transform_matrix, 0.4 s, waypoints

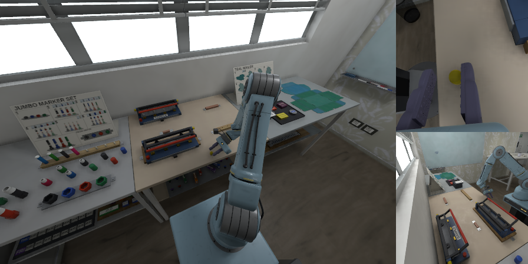R 407 -105 50, 1 85 -53, 100 -1 0, 32. Head -23 46. Camera 14 153 669, 64 -28 -72, -40 -92 0
matrix: 0.002 1.000 0.006 0.407 0.531 -0.006 0.847 -0.105 0.847 0.002 -0.531 0.050; gripper: 0.032
head: -0.409 0.800

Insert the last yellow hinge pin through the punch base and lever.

matrix: 0.003 1.000 0.006 0.405 0.532 -0.007 0.847 -0.105 0.847 0.001 -0.532 0.035; gripper: 0.009
head: -0.408 0.800
